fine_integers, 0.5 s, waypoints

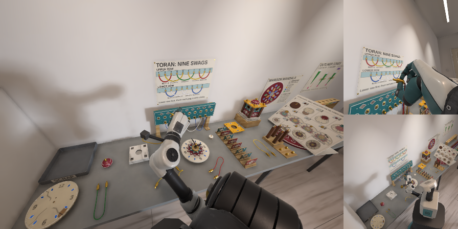R 365 -395 394, 72 -60 -36, -15 -63 76, 1, tips 17 34 106, 18 57 108, 6 45 63, -10 43 56, -22 42 51. Base. Head -45 35. Camera 56 -66 717, 58 -58 -58, -71 -71 0
36538,-39508,39356,20551,2606,9666,139,1732,3418,10613,1842,5654,10837,625,4459,6296,-1003,4341,5587,-2191,4181,5098,0,0,0,-7843,6101

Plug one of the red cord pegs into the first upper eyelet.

40140,-29740,34928,18573,10000,13222,0,1802,4401,10201,2021,4688,10295,625,4462,6289,-1033,4282,5596,-2136,4142,5102,3,1,0,-7840,6102
